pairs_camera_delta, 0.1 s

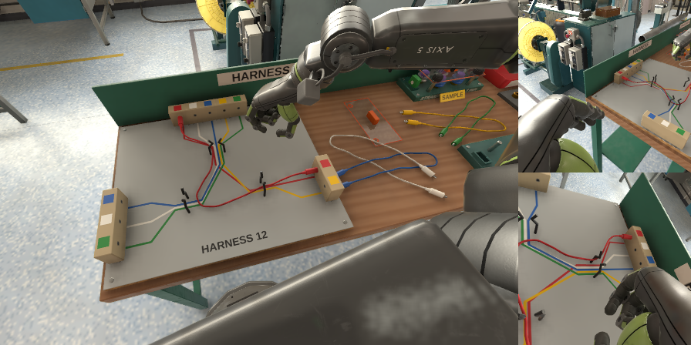R 28 -80 499, 5 64 77, -91 -29 30, 10, tips 17 29 106, 17 66 108, 7 43 74, -10 40 66, -21 39 60. L -562 43 243, 60 53 60, -29 84 -46, 96, tips 15 12 123, 21 -106 124, 4 -106 125, -13 -107 122, -28 -104 102. Base. Head -23 57. Camera 487, 1 -55 -84

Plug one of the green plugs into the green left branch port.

R: position x=+3 y=+0 z=+1 rotation rx=-0.1 ry=-0.1 rz=+0.1 grip=+1 thumb thumb_x=+0 thumb_y=-1 thumb_z=+0 index index_x=+0 index_y=+0 index_z=+0 middle middle_x=+0 middle_y=+0 middle_z=+0 ring ring_x=+0 ring_y=+0 ring_z=+0 little little_x=+0 little_y=+0 little_z=+0 | L: position x=+3 y=-2 z=-1 rotation rx=-0.1 ry=-0.1 rz=+0.1 | base forward=-4 left=-31 turn_left=-0.1 | head pan=+0.1 tilt=+0.0
